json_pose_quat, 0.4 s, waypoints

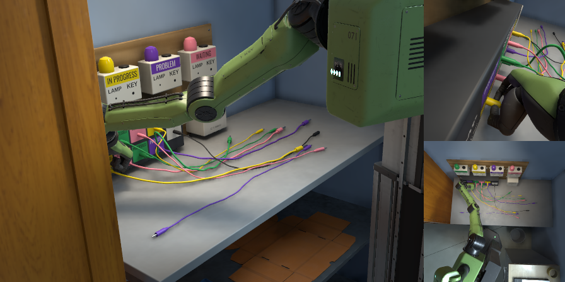R 465 -617 858, 32 -22 -92, -89 -42 -21, 2, tips 17 35 106, 18 57 108, 6 45 63, -10 43 56. Base. Camera 672 747 1455, -34 -87 -36, -92 38 -6
{"arm": {"position": [0.465, -0.617, 0.858], "rotation": [0.003, 0.818, -0.541, 0.198], "gripper": 0.002, "thumb": [0.017, 0.035, 0.106], "index": [0.018, 0.057, 0.108], "middle": [0.006, 0.045, 0.063], "ring": [-0.010, 0.043, 0.056]}, "base": [0.000, 0.000, 0.000]}

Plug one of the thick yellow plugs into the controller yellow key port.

{"arm": {"position": [0.464, -0.618, 0.858], "rotation": [0.007, 0.818, -0.541, 0.196], "gripper": 0.000, "thumb": [0.017, 0.038, 0.104], "index": [0.019, 0.055, 0.106], "ring": [-0.010, 0.042, 0.056]}}
